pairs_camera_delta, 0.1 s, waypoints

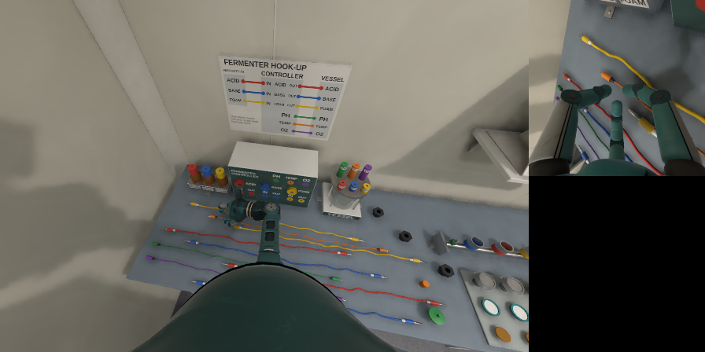R -170 168 879, -64 30 71, 71 59 39, 20, tips 0 -18 152, 16 9 153, -16 9 152. Base. Camera 850, 0 -61 -79

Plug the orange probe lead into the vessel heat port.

position x=-25 y=+14 z=+25 rotation rx=+0.4 ry=+1.6 rz=+2.0 grip=-1 index index_x=+0 index_y=+0 index_z=-1 middle middle_x=+0 middle_y=+0 middle_z=+0 | base forward=+0 left=+0 turn_left=+0.0
